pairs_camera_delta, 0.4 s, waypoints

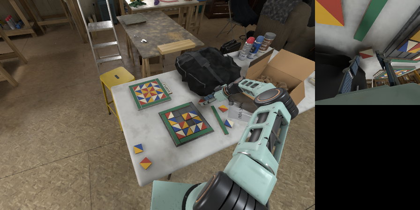R 347 -32 1016, -44 29 85, -59 62 -52, 61. Base. Camera 799, 0 -64 -77

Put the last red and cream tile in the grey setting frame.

position x=+3 y=+7 z=+8 rotation rx=-0.2 ry=+0.1 rz=-0.2 grip=+1 | base forward=+0 left=+0 turn_left=+0.0
